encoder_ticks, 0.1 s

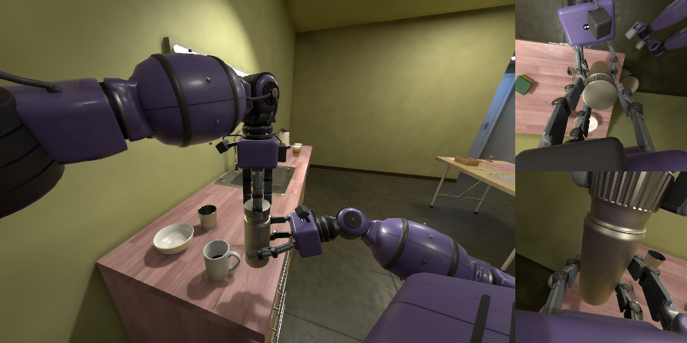R joints -9 64 31 127 121 -40 128, 467 -269 1074, 61 74 -29, 77 -64 0, 66. L joints 139 14 -73 67 -70 97 139, 462 -272 1195, 0 0 -100, -80 59 0, 57. Torso joints 451. Camera 168 -55 1421, 75 -55 -36, -59 -80 0
1951,2779,2403,3491,3425,1591,3502,66,3627,2207,1220,2813,1250,3154,3631,57,451

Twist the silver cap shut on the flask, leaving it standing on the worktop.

1951,2779,2404,3492,3425,1591,3502,57,3624,2207,1218,2816,1249,3152,3632,48,451
